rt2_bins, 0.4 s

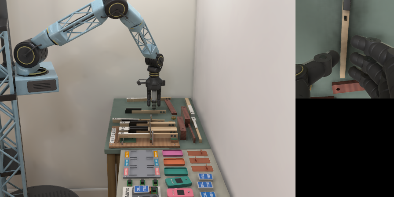R 736 27 60, 2 6 -100, 32 95 6, 16, tips 0 -21 176, 30 18 178, 0 19 178, -30 18 178. Camera 5 -2009 833, 30 90 -32, 95 -32 0

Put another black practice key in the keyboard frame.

0 127 128 107 128 128 128 228 128 128 128 128 128 128 128 128 128 128 128 128
